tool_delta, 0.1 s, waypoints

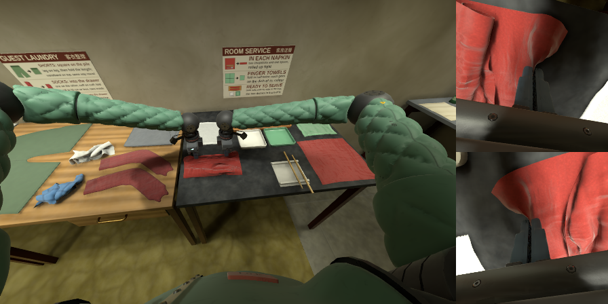R -8 591 552, 0 100 0, 11 0 -99, 2. L -165 591 534, 0 100 0, -11 0 99, 2. Base. Head -7 46. Camera 1429, 0 72 69, 100 0 0

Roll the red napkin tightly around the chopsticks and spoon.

R500505495500500500501 L500495494498500500502 B500500500 E500500
